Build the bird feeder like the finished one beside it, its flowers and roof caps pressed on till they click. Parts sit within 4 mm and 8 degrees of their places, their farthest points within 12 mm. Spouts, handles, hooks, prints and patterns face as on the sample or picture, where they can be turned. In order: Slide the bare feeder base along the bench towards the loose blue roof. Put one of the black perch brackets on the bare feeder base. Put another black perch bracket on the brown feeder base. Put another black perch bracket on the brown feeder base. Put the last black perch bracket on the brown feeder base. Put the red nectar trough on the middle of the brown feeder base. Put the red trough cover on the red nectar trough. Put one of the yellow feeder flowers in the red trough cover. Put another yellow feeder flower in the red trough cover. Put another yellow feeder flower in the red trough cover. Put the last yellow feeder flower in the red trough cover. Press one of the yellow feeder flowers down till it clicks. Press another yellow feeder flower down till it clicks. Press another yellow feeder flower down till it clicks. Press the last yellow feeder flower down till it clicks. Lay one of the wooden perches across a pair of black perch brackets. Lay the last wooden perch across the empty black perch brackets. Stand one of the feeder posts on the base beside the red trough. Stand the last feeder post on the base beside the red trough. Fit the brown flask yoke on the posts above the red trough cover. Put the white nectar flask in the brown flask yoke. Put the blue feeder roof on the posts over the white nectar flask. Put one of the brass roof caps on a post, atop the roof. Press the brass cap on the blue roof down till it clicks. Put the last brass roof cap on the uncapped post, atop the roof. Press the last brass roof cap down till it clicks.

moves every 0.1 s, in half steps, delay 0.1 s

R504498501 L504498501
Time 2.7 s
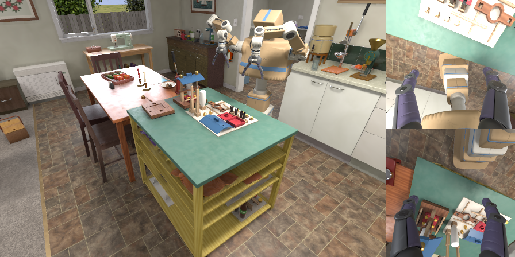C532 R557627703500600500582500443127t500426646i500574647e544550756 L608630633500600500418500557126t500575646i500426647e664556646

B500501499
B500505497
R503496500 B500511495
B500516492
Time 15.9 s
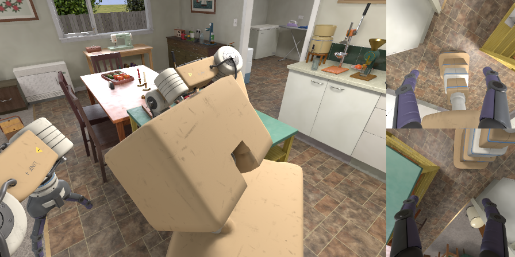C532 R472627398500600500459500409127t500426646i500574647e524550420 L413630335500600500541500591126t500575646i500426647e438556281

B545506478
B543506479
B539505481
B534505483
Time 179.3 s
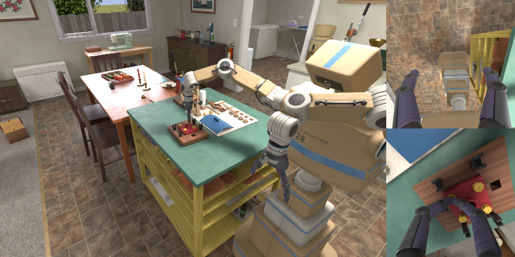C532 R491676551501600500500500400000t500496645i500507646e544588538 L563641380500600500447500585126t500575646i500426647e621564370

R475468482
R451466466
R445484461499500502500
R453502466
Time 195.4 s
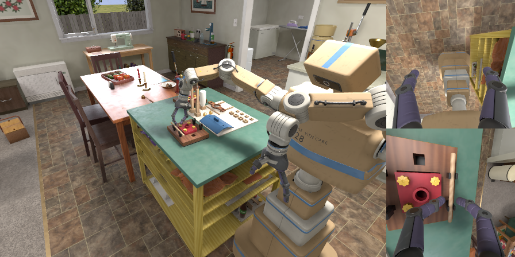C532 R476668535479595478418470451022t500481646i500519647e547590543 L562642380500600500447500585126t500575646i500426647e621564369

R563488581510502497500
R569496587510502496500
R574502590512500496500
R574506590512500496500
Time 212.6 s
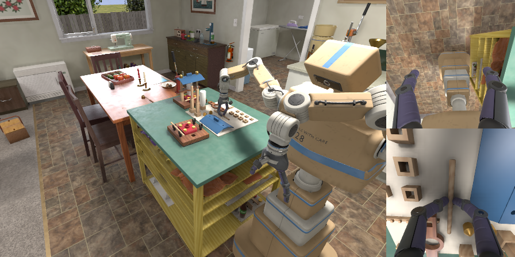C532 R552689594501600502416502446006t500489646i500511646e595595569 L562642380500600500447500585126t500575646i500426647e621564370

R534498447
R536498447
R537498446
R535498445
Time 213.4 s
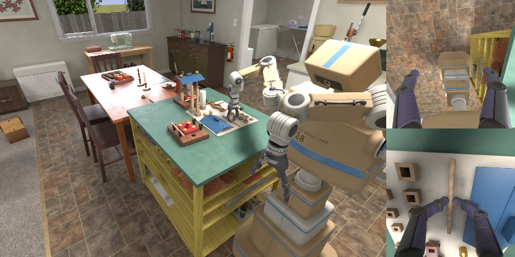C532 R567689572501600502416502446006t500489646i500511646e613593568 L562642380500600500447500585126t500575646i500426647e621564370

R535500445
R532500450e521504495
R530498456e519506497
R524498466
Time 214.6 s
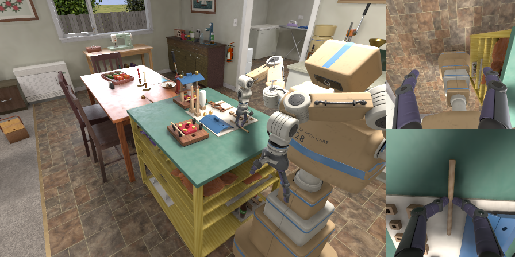C532 R577689555501600501416502446006t500489646i500511646e621593566 L562642380500600500447500585126t500575646i500426647e621564370

Rt500497500i500502500
Rt500497500i500503500
R503498499
hold
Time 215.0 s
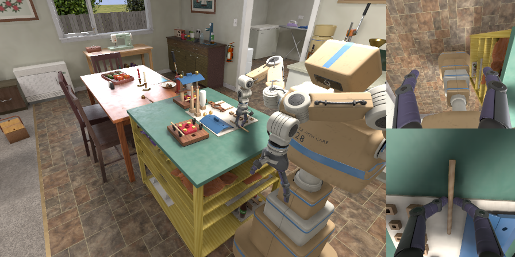C532 R577690555501600501416502446011t500486646i500513646e621593566 L562642380500600500447500585126t500575646i500426647e621564370

R506498496
R507498492
R508500490
R507502492
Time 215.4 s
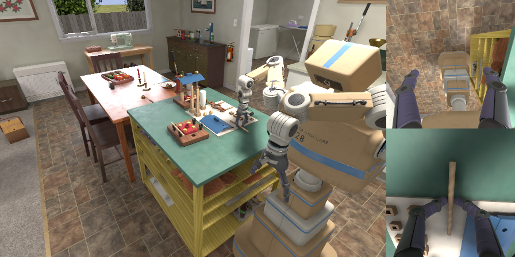C532 R578690554501600501416502446012t500485646i500514646e621593566 L562642380500600500447500585126t500575646i500426647e621564370

R504502495t500499500
R503502499
R503500499
hold
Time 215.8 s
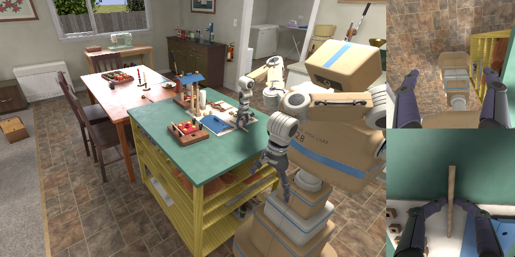C532 R578691553501600501416502446014t500485646i500514646e621593566 L562642380500600500447500585126t500575646i500426647e621564370

hold
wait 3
R501498503
hold
hold
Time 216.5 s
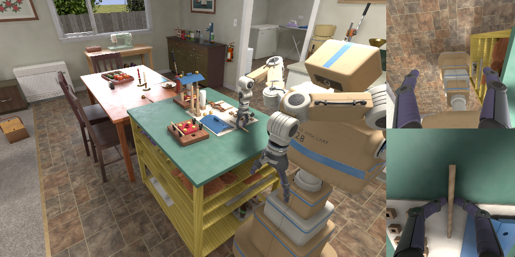C532 R578691553501600501416502446014t500484646i500514646e621593566 L562642380500600500447500585126t500575646i500426647e621564370

Rt500501500
Rt500504500i500496500
Rt500504500
Rt500504500
Rt500502499i500497499
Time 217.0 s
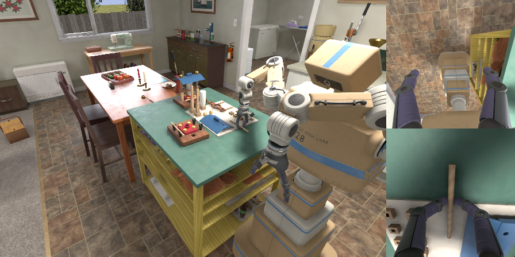C532 R578691553501600501416502446009t500487646i500513647e621593566 L562642380500600500447500585126t500575646i500426647e621564370

Rt500506497i500490496
Rt500511495i500483492
Rt500512494i500482491
Rt500512495i500482492
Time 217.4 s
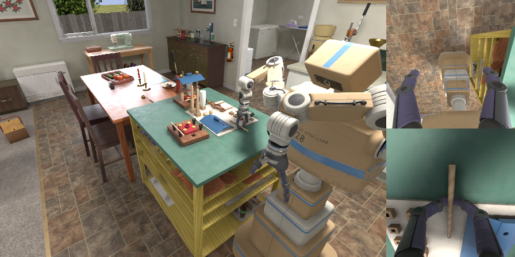C532 R578691553501600501416502446006t500489645i500511646e621593566 L562642380500600500447500585126t500575646i500426647e621564370

hold
hold
R501486498e495484496
R500476500e475428482
R490466498e442388468
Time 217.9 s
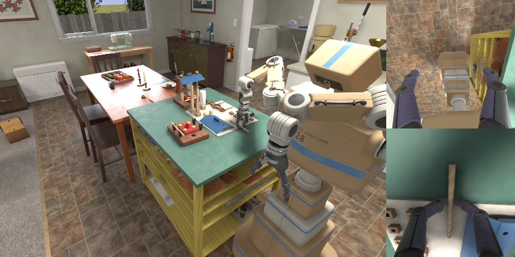C532 R578690553501600501416502446006t500489645i500511646e621592566 L562642380500600500447500585126t500575646i500426647e621564370

R461456495e431412473
R431450490
R412448489499502502500
R404450488
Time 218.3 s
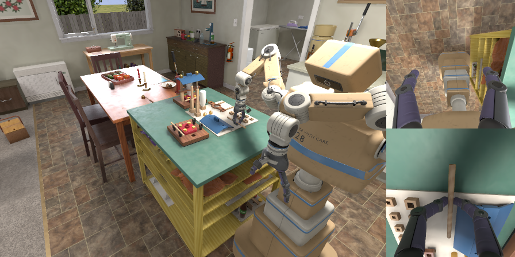C532 R570682552502600501416502446006t500489645i500511646e609575561 L562642380500600500447500585126t500575646i500426647e621564370

R397452487
R397456487
R396458487499502502500
R396462485
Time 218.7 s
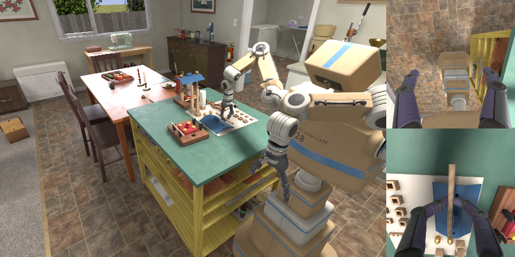C532 R549672550502600501415502447006t500489645i500511646e593572559 L562642380500600500447500585126t500575646i500426647e621564370

R396466485
R396474485499500504500
R392480485
R400494486501502503500
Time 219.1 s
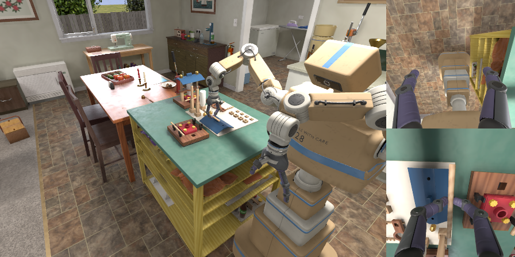C532 R526666547501600500415501448006t500489645i500511646e576574555 L562641380500600500447500585126t500575646i500426647e621564370

R422514491501502503500
R445526493
R473528498
R494522500
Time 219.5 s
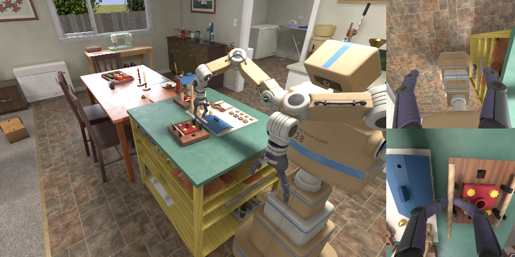C532 R508668545501600500414501449006t500489645i500511646e560579549 L562642380500600500447500585126t500575646i500426647e621564369

R502510501
R504504500
hold
hold
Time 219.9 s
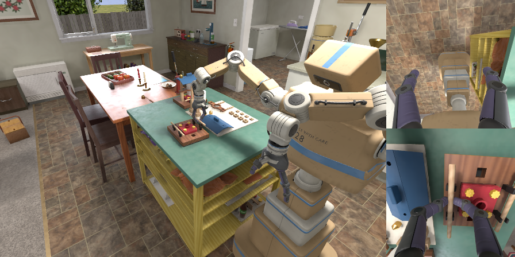C532 R507672545500600500414500449006t500489645i500511646e558581549 L562641380500600500447500585126t500575646i500426647e621564369

hold
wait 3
R504494500
hold
hold
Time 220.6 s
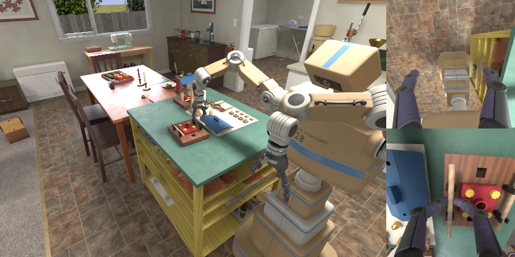C532 R507672545500600500414500448006t500489645i500511646e558581549 L562641380500600500447500585126t500575646i500426647e621564369

hold
R503498499
R503500497
R503504497
R505506498501500503500
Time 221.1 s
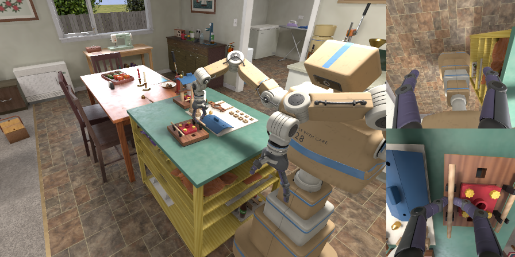C532 R507672544500600500414500448006t500489645i500511646e558581549 L562641380500600500447500585126t500575646i500426647e621564369

R504508500
R504508500
R503508499
R503508499
